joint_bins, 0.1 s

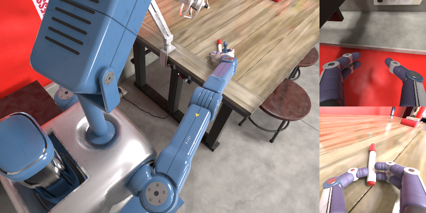R joints 106 -17 33 78 -22 -3, 860 82 753, 72 57 -40, 67 -73 17, 12, tips 0 -17 129, 12 12 130, -12 12 130. L joints 100 41 52 -78 -28 20, 566 738 504, 16 66 -74, -99 11 -12, 56, tips 0 37 145, 12 -36 147, -12 -36 147. Torso joints 413. Camera -26 -311 1491, 43 40 -81, 71 -70 3

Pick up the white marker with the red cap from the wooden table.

128 128 128 128 128 128 17 128 128 129 128 127 128 128 128 128 128 128 128 128 128 128 113 128 128 128 128 128 128 128 128 128 128
